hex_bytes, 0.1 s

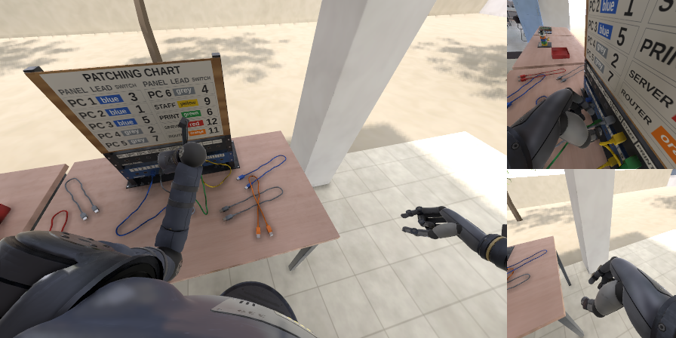R 443 470 196, -58 77 29, 45 0 90, 17, tips 15 25 124, 15 69 126, 6 43 74, -10 40 66, -22 39 60. L -302 478 459, -13 75 65, 98 1 19, 16, tips 15 -25 124, 15 -69 125, 6 -43 72, -10 -41 63, -22 -39 57. Base. Head 18 50. Camera 1462, 0 76 65, 100 0 0

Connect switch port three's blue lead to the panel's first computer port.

800800800800800800D3E80080080080080080080080080080080080080080080073878D76777980C899CF5800800800800800800800800800800800800800800800800800800800800
